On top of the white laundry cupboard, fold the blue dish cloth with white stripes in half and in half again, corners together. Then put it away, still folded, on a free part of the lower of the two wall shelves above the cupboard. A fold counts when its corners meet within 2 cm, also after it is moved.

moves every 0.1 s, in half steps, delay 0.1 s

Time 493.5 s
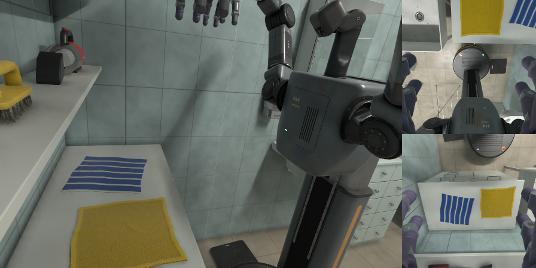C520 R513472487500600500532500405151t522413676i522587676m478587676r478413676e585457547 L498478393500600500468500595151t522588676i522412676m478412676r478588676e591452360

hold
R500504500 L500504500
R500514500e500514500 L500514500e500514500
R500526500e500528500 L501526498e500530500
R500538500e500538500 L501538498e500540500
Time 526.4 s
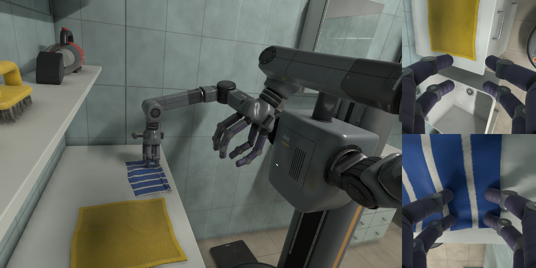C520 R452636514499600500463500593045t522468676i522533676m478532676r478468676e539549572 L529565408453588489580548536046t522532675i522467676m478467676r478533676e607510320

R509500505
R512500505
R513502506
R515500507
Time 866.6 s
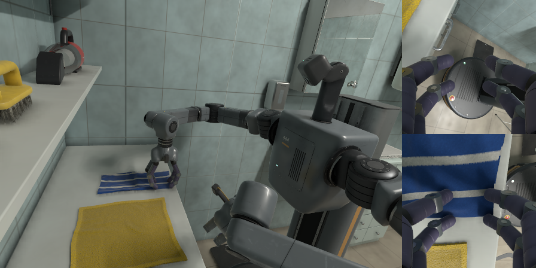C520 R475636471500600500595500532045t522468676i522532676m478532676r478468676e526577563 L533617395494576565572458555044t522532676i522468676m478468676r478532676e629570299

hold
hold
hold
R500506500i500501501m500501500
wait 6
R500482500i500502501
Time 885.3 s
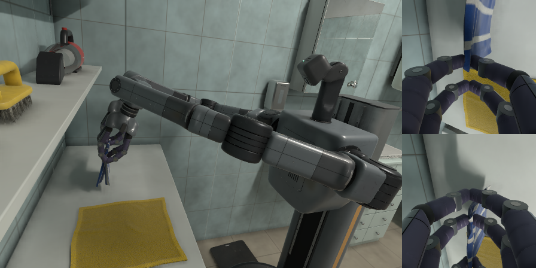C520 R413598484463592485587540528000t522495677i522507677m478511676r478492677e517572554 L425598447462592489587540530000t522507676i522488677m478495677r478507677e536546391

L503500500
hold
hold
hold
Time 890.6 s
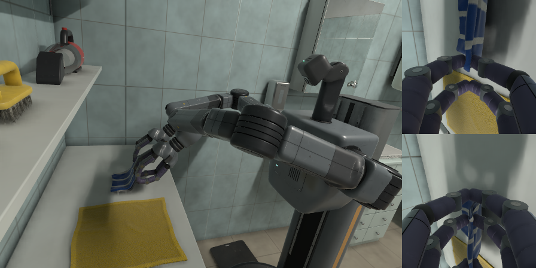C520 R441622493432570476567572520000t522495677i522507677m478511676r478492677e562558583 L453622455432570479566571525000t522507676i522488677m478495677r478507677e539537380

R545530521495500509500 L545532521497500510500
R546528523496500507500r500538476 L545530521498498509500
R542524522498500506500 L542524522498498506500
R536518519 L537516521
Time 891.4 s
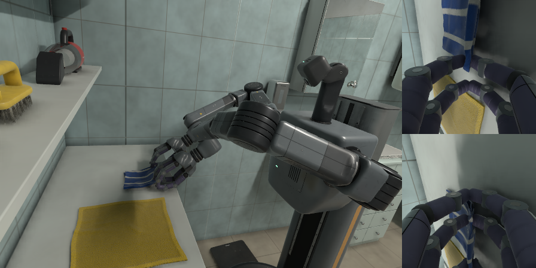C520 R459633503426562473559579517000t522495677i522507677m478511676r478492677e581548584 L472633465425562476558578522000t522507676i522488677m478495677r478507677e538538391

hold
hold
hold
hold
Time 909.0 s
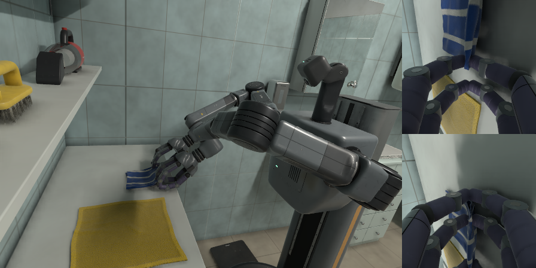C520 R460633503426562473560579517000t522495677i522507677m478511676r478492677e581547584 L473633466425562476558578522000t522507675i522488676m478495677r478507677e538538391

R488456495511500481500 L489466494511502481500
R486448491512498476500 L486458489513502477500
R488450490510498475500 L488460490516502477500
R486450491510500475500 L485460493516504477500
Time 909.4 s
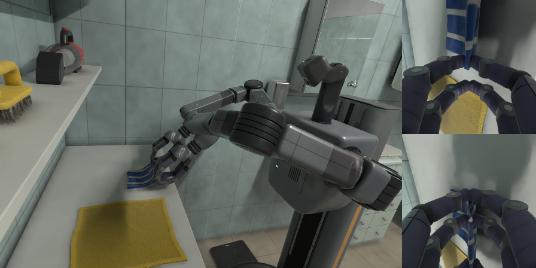C520 R458625502436573478570568523000t522495677i522507677m478511676r478492677e578545583 L471626465434573483568568527000t522507675i522488676m478495677r478507677e539537383

R485450493510500475500 L484462492515504476500
R479454491512500473500 L479466488516504474500
R475458487511500471500 L475472487519504474500
R472462484511500471500 L472476484522506474500
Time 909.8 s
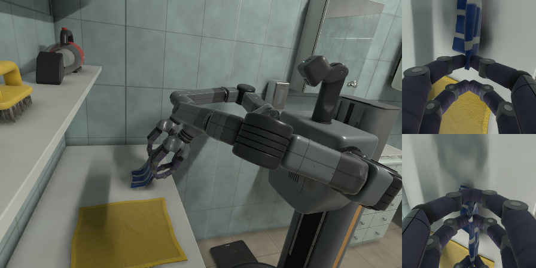C520 R456616501450585484580553527000t522495677i522507677m478511676r478492677e567552583 L469619463447584493579552532000t522507675i522489676m478495677r478507677e539539371

R472464484511500471500 L472478484522506474500
R472464484511502471500e386578452 L473476485522506474500
R470462486514502470500e388556441 L473476485523506475500
R470462486514502470500e396538432 L472476484523506475500
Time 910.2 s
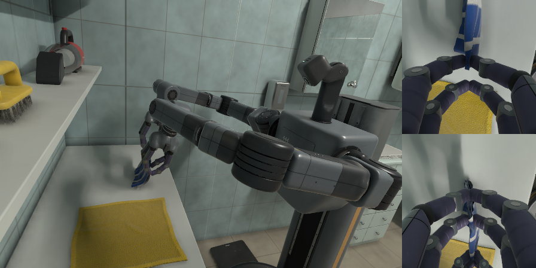C520 R450607497473596491591528531000t522495677i522507677m478511676r478492677e544568576 L462613461467594512590527535000t522508675i522489675m478495677r478507677e539546363

R473458483514502470500e398530423 L475480487520506475500
R482476488510500482500e440514450 L484488492513504485500
R494496498e480508481 L497500497
Re498500499 L503496503
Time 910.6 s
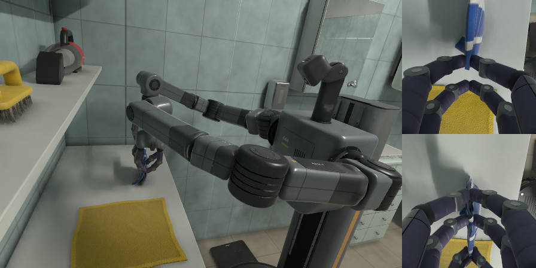C520 R446601495490600498594510532000t522495677i522507677m478511676r478492677e526574563 L458611458482595524594509534000t522508675i522489675m478495677r478507677e538554361

R503498503
hold
hold
R498500499
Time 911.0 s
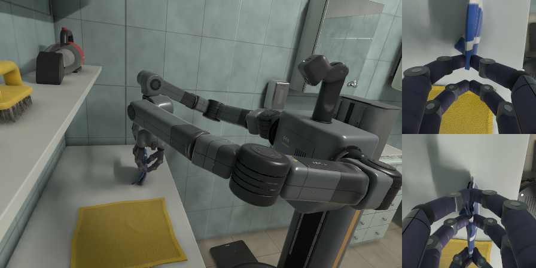C520 R447601495490599499594510532000t522495677i522507677m478511676r478492677e526574563 L459610459482595524594510534000t522508675i522489675m478495677r478507677e538554361

R500498500
R500498500 L500500500
hold
hold
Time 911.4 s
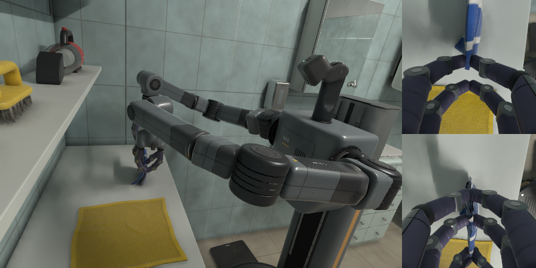C520 R446601495490599499594510532000t522495677i522507677m478511676r478492677e525574563 L458610459481595524594510534000t522508675i522489675m478495677r478507677e538554361

L500500500
hold
hold
hold
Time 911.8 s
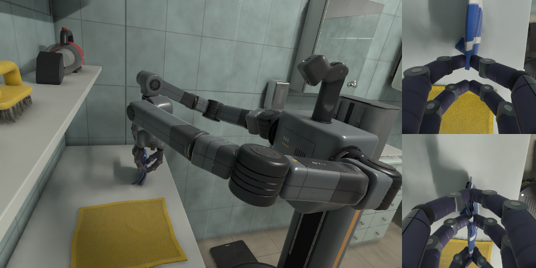C520 R446601495490599499594510532000t522495677i522507677m478511676r478492677e525575563 L458610459482595524594510534000t522508675i522489675m478495677r478507677e538554361

hold
hold
hold
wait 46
R496496499501500496500 L496494499501502496500
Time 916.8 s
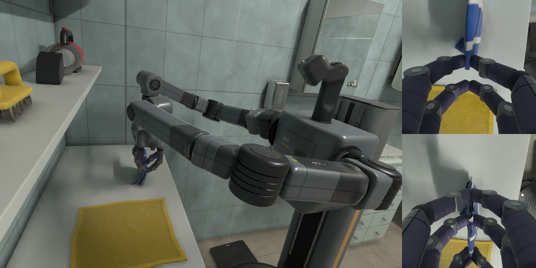C520 R446601495490599499594510532000t522495677i522507677m478511676r478492677e525575563 L458610459481595524594510534000t522508675i522489675m478495677r478507677e538554361

R491490498502502488500 L493490496503504490500
R490490497501502486500 L490490497503504487500
R490492497503500487500 L490492497502502488500
R494494498 L496494499
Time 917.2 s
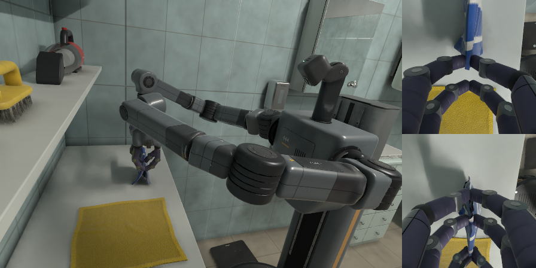C520 R445599495498600500595502531000t522495677i522507677m478511676r478492677e521575559 L457609458489596526595502532000t522508675i522489675m478495677r478507677e537555364

L501496498501500498500
hold
R503498500500500500500
R500500500
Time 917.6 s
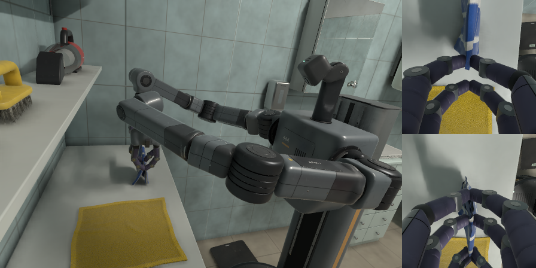C520 R444599495499600501595500532000t522495677i522507677m478511677r478492677e519575556 L457608458491596527595500532000t522508675i522489675m478495677r478507677e537555365

hold
L500500500
hold
hold
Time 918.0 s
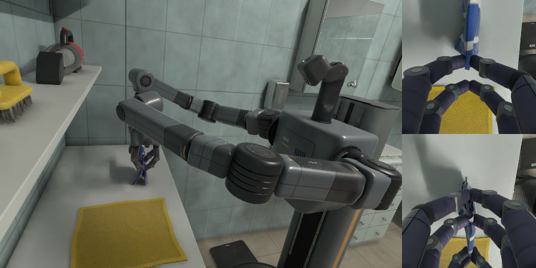C520 R444599495500600501595500532000t522495677i522507677m478511677r478492677e519575556 L456608458491596527595500532000t522508675i522489675m478495677r478507677e537555365

hold
hold
R502500501
hold
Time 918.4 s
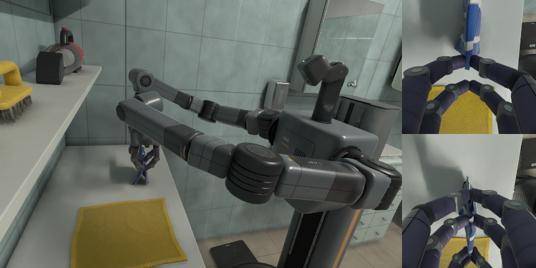C520 R444599495500600501595500532000t522495677i522507677m478511677r478492677e519575556 L456608458491596527595500532000t522508675i522489675m478495677r478507677e537555365

hold
hold
hold
hold
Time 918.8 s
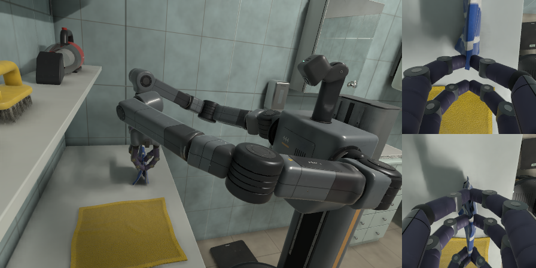C520 R444599495500600501595500532000t522495677i522507677m478511677r478492677e519575557 L456608458491596527595500532000t522508675i522489675m478495677r478507677e537555365

hold
hold
hold
hold
hold
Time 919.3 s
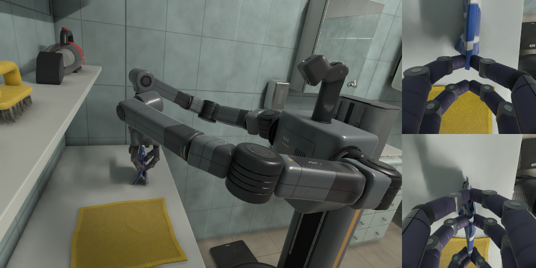C520 R444599495500600501595500532000t522495677i522507677m478511677r478492677e519575557 L456608458491596527595500532000t522508675i522489675m478495677r478507677e537555365

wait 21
R497504497e500492500 L497508497503500500500
R494508495e500486503 L494518495506500502500
R488508493e495492496 L488518493506500502500
R484506492e489496488 L482512493504502501500
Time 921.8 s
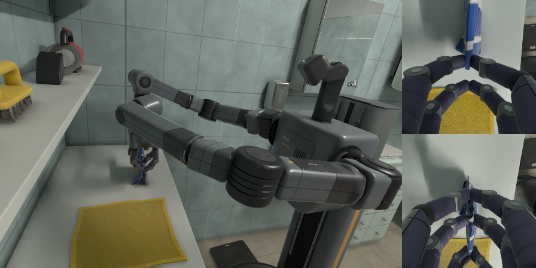C520 R443600494500600501595500532000t522495677i522507677m478511677r478492677e519573557 L456611458490595529595500532000t522508675i522489675m478495677r478507677e537557364

R481504492 L479506493
R481506495 L481510495502500501500
R479504493 L479506493503498503500
R481504492 L481506492
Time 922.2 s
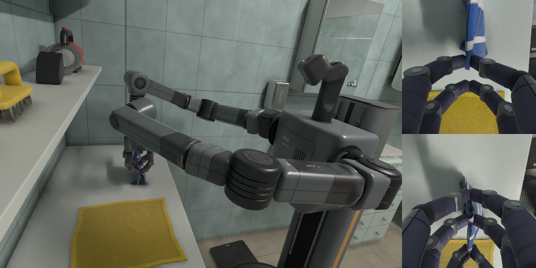C520 R440601493500600501595500532000t522495677i522507677m478511677r478492677e517573554 L451612456490594531595500531000t522508675i522489675m478495677r478507677e537559365

R489502494 L489504494503500500500
L498502499
hold
hold
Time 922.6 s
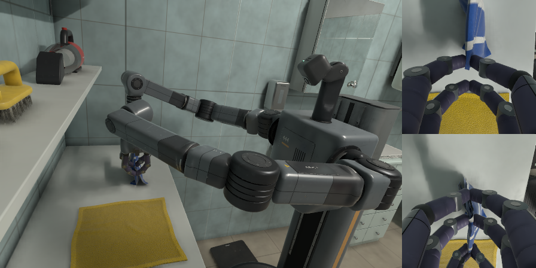C520 R437602492500600501595500532000t522495677i522507677m478511677r478492677e515573552 L449613456489594533595500532000t522508675i522489675m478495677r478507677e536560365

hold
hold
hold
hold
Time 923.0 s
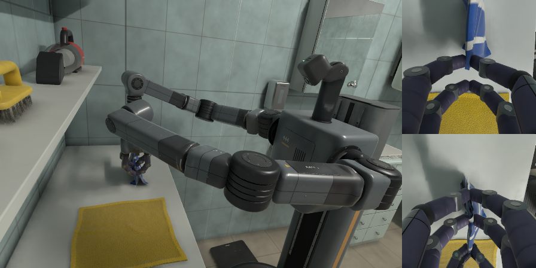C520 R437602492500600501595500532000t522495677i522507677m478511677r478492677e516573552 L449613456489594533595500532000t522508675i522489675m478495677r478507677e536560365

hold
hold
hold
hold
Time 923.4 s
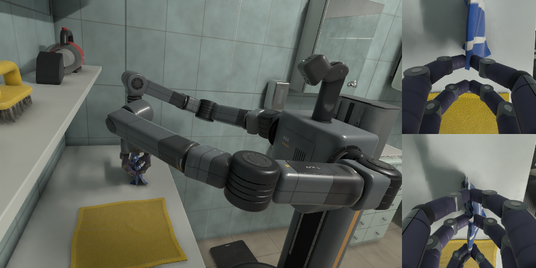C520 R437602492500600501595500532000t522495677i522507677m478511677r478492677e516573552 L449613456489594533595500532000t522508675i522489675m478495677r478507677e536560365

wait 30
R503500500
R507502498 L506510499506500502500
R512502495 L510520500512500505500
R514504493 L513524497516500506500
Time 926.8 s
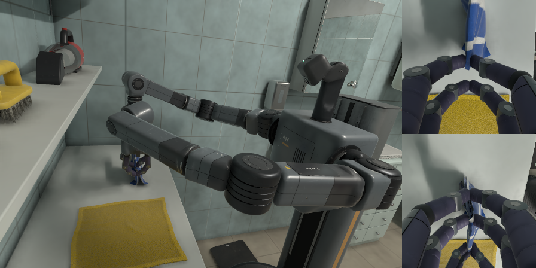C520 R438602492500600501595500532000t522495677i522507677m478511677r478492677e516573553 L450615456488593535595500532000t522508675i522489675m478495677r478507677e537561364

R514504493 L513522497516500506500
R514504496 L511522499515500504500
R513504497 L511522499515500504500
R507502498 L508514499
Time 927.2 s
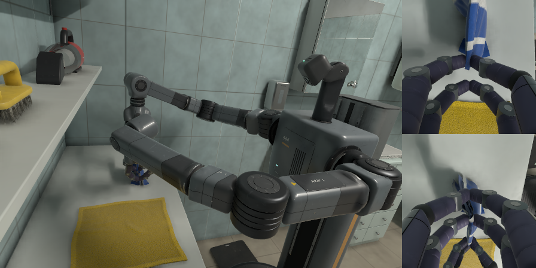C520 R441603490499600501595500532000t522495677i522507677m478511677r478492677e517574554 L452619456484588546595500532000t522508675i522489675m478495677r478507677e540567355

hold
hold
hold
hold
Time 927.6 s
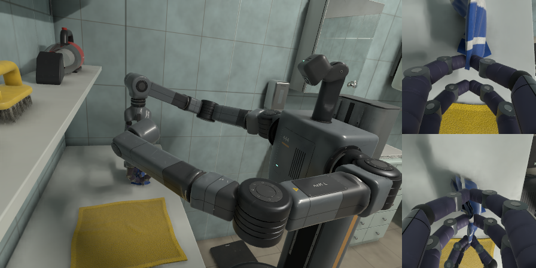C520 R441603490500600501595500532000t522495677i522507677m478511677r478492677e517574554 L453621456484586548595500532000t522508675i522489675m478495677r478507677e541570352

hold
hold
hold
hold
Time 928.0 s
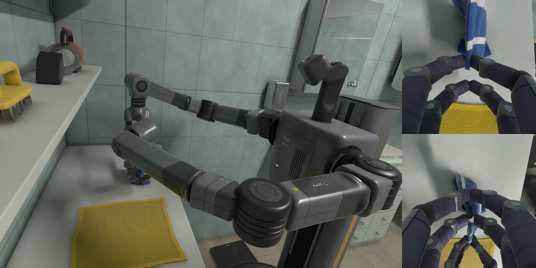C520 R441603490500600501595500532000t522495677i522507677m478511677r478492677e517574554 L453621456484586548595500532000t522508675i522489675m478495677r478507677e541570352

hold
hold
hold
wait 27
R499492504499500504500 L497478500489498501500
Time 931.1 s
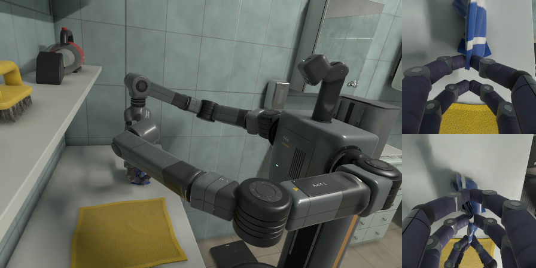C520 R441603490500600501595500532000t522495677i522507677m478511677r478492677e517574554 L453621456484586548595500532000t522508675i522489675m478495677r478507677e541570352

R496484507496500507500 L497456500476496501500
R495480512495500509500 L499446504472496500500
R494482511494500511500 L496448505469496500500
R486484507495500512500 L487450500467498502500
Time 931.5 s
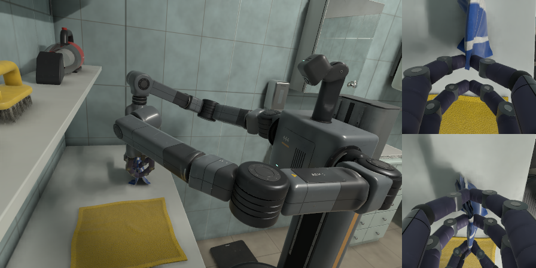C520 R440601491495600499595505532000t522495677i522507677m478511676r478492677e519573556 L452613456483592535594505534000t522508675i522489675m478495677r478507677e539561358

R479486501494500513500 L480450496469498503500
R470484496491500514500 L472450493468496507500
R464484491490500515500 L465450492467496509500
R458488488492500516500 L458458491471496510500
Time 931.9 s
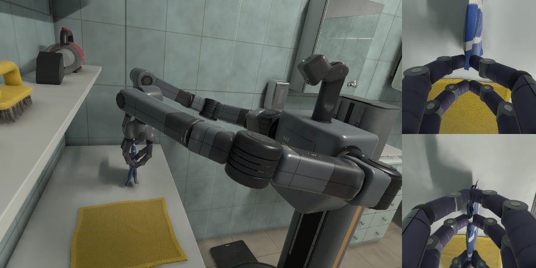C520 R435597491485599494594516531000t522495677i522507677m478511676r478492677e521572558 L447602454479597512593516533000t522508675i522489675m478495677r478507677e537548373

R451496488493502518500 L451470488477498512500
R443500484493502518500 L444488483484498516500
R441504480493500518500 L440500482490498518500
R441504480495500519500 L440506482493500518500
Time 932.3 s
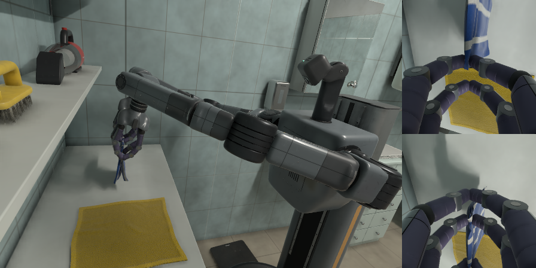C520 R426596489475596489592527529000t522495677i522507677m478511676r478492677e519573556 L438596451473596495591527531000t522508675i522489675m478495677r478507677e537543387

R444504483495500519500 L444506483496500517500
R466502490 L466504490497500513500
hold
R500498500 L500500500
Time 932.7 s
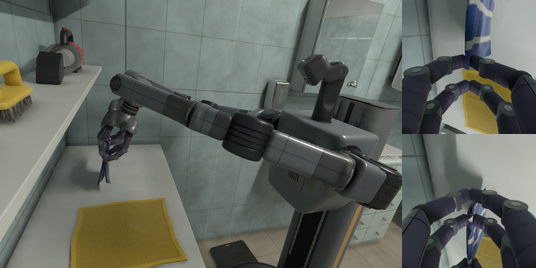C520 R413597485463592485587540528000t522495677i522507677m478511676r478492677e517574554 L425597447461592490587540530000t522508675i522489675m478495677r478507677e536544391

hold
hold
hold
hold
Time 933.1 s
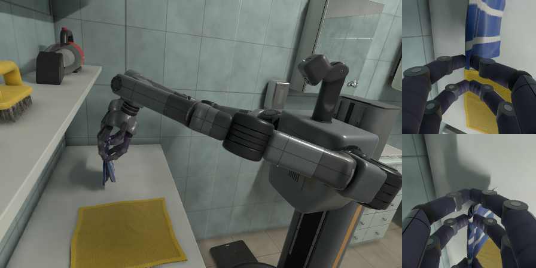C520 R413597485463592485587540528000t522495677i522507677m478511676r478492677e517574554 L425597447460591490586541530000t522508675i522489675m478495677r478507677e536544391

hold
hold
hold
hold
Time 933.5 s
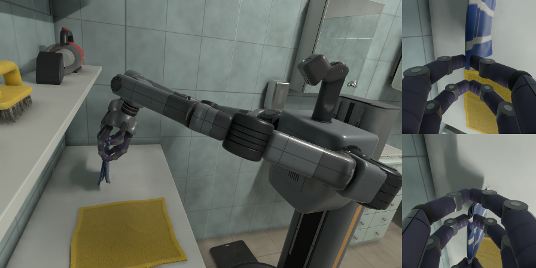C520 R413597485463592485587540528000t522495677i522507677m478511676r478492677e517574554 L425597447460591490586541530000t522508675i522489675m478495677r478507677e536544391

hold
hold
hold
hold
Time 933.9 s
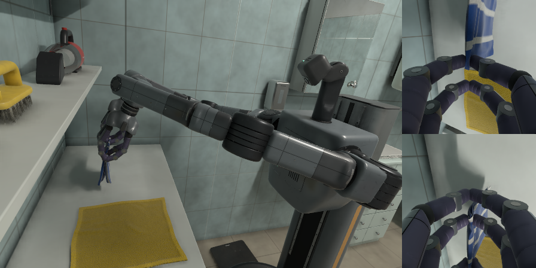C520 R413597485463592485587540528000t522495677i522507677m478511676r478492677e517574554 L425597447460591490586541530000t522508675i522489675m478495677r478507677e536544391

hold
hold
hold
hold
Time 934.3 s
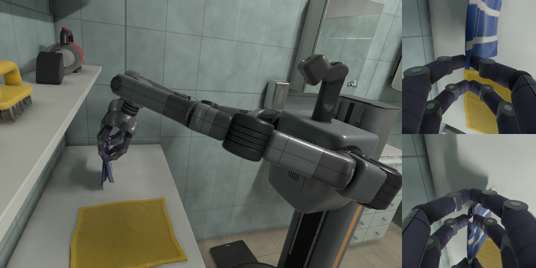C520 R413597485463592485587540528000t522495677i522507677m478511676r478492677e517574554 L425597447460591490586541530000t522508675i522489675m478495677r478507677e536544391

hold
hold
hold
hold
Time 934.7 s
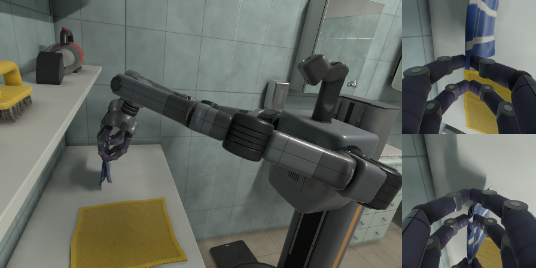C520 R413597485463592485587540528000t522495677i522507677m478511676r478492677e517574554 L425597447460591490586541530000t522508675i522489675m478495677r478507677e536544391

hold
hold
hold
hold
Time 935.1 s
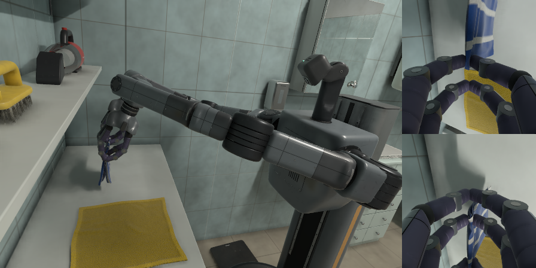C520 R413597485463592485587540528000t522495677i522507677m478511676r478492677e517574554 L425597447460591490586541530000t522507675i522489675m478495677r478507677e536544391

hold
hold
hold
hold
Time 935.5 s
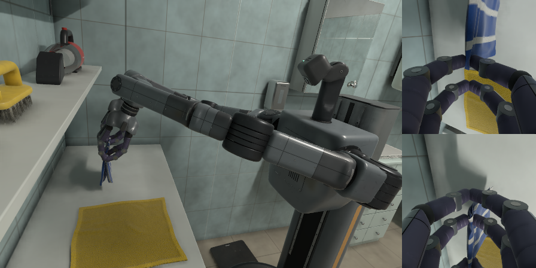C520 R413597485463592485587540528000t522495677i522507677m478511676r478492677e517574554 L425597447460591490586541530000t522507675i522489675m478495677r478507677e536544391

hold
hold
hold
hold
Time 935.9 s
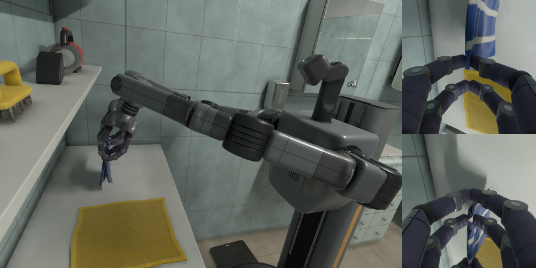C520 R413597485463592485587540528000t522495677i522507677m478511676r478492677e517574554 L425597447460591490586541530000t522507675i522489675m478495677r478507677e536544391

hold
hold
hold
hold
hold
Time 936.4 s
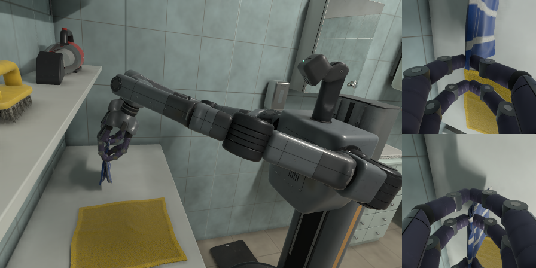C520 R413597485463592485587540528000t522495677i522507677m478511676r478492677e517574554 L425597447460591490586541530000t522507675i522489675m478495677r478507677e536544391

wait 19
R510522500495502512500 L508520499497500510500
R522542502492502522500 L520540501493498521500
R538546508492500522500 L539546509493500521500
R551542514493500521500 L553542515495500519500
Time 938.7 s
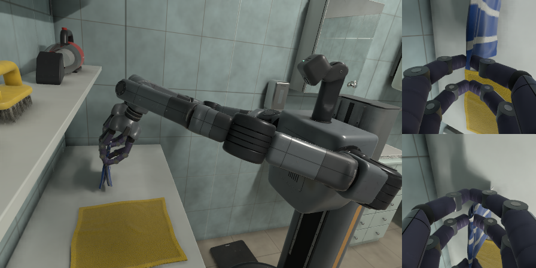C520 R414602485455588483584548526000t522495677i522507677m478511676r478492677e523576560 L426601447454588487583548529000t522507675i522489675m478495677r478507677e536543385

R557542516495500519500 L558542517495500519500
R558542517493500518500 L558540517494500516500e510470488
R557542516493500518500 L557540516494498516500e510474498
R557542516494500516500 L556540517494498516500e507480504
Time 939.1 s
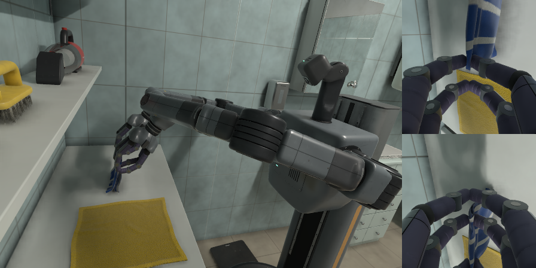C520 R425610488442579479576561523000t522495677i522507677m478511676r478492677e540571574 L438611451441579484575561527000t522507675i522489675m478495677r478507677e539538378

R557542516494500516500 L556542517494500516500
R556540517493500518500 L557540516494500516500
R556536517493500518500 L556534517494498516500
R554532516494500516500 L554530516493498515500
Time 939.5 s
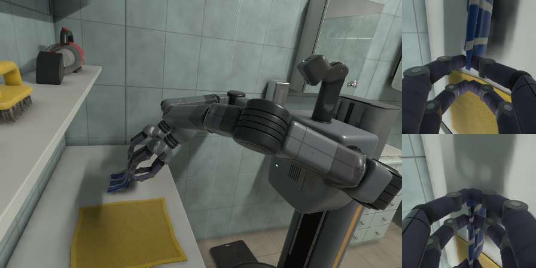C520 R436618491433571477568571520000t522495677i522507677m478511676r478492677e557560581 L448618454432571481567570525000t522507675i522489675m478495677r478507677e540533380

R554530516493500515500e556466507 L553528518494498516500
R553528515494500513500 L551530516494498516500
R550522515497500513500 L550524515494500513500
R547520515497500510500 L548516514495500509500
